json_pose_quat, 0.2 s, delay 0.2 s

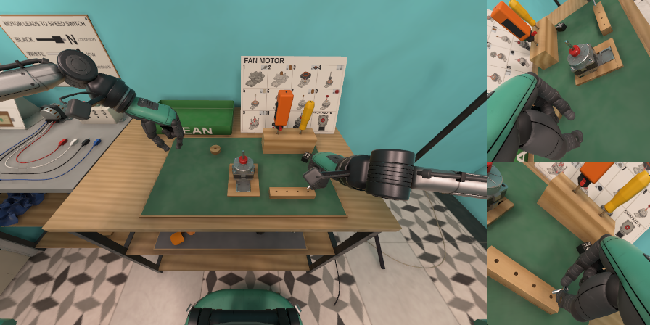R 418 -191 80, 8 1 -100, 99 6 8, 0, tips 15 34 124, 16 55 125, 6 43 72, -10 40 64, -22 39 57. L 486 199 154, 0 0 -100, -26 97 0, 7, tips 15 -31 125, 16 -62 126, 7 -44 74, -10 -40 66, -22 -39 60. Base. Head 0 39. Camera 148 0 455, 68 0 -74, 0 -100 0
{"right": {"position": [0.418, -0.191, 0.080], "rotation": [0.027, 0.684, 0.728, 0.033], "gripper": 0.000, "thumb": [0.015, 0.034, 0.124], "index": [0.016, 0.055, 0.125], "middle": [0.006, 0.043, 0.072], "ring": [-0.010, 0.040, 0.064], "little": [-0.022, 0.039, 0.057]}, "left": {"position": [0.486, 0.199, 0.154], "rotation": [0.001, -0.131, 0.991, -0.001], "gripper": 0.007, "thumb": [0.015, -0.031, 0.125], "index": [0.016, -0.062, 0.126], "middle": [0.007, -0.044, 0.074], "ring": [-0.010, -0.040, 0.066], "little": [-0.022, -0.039, 0.060]}, "base": [0.000, 0.000, 0.000], "head": [0.002, 0.682]}

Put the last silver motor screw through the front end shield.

{"right": {"position": [0.453, -0.136, 0.106], "rotation": [0.023, 0.593, 0.804, 0.036], "thumb": [0.015, 0.036, 0.123], "index": [0.016, 0.054, 0.125], "ring": [-0.010, 0.041, 0.064], "little": [-0.021, 0.039, 0.057]}, "left": {"position": [0.486, 0.200, 0.154], "thumb": [0.015, -0.031, 0.124], "little": [-0.021, -0.039, 0.060]}}
